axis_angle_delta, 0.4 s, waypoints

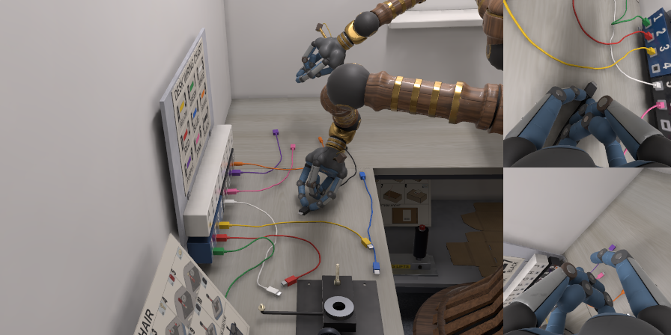R 702 -466 244, 78 5 -63, -63 -4 -78, 0, tips 0 27 137, 22 0 179, 0 -26 94, -23 1 179. L 635 -2 18, 36 63 -68, 35 59 73, 0, tips 0 -26 137, 13 -3 177, 0 26 94, -13 -4 176. Base. Camera 508 1444 962, 17 -85 -49, -98 -17 -6

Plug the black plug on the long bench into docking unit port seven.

right position: 0.0 0.0 0.0; thumb: 0.0 0.8 -1.6; index: 0.0 0.0 -0.1; middle: 0.0 0.1 1.6; ring: -0.1 0.1 0.0
left position: 2.3 -1.4 3.9; rotation: 0.00 0.02 -1.00 9.4; thumb: 0.0 -0.7 -1.5; index: -2.0 0.0 -1.3; middle: 0.0 -0.1 1.6; ring: 2.0 0.1 -1.3
base: 0.0 0.0 0.0
